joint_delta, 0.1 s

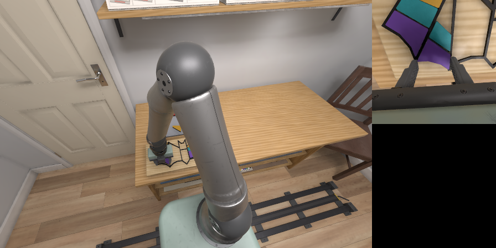R joints -22 26 9 136 -11 19 43, 341 173 41, 0 0 -100, -4 -100 0, 59. Torso joints 479. Base. Head -14 50. Camera 7 132 726, 62 -15 -77, -23 -97 0

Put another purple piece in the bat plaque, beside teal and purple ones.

R496509494501497489503490 B500500500
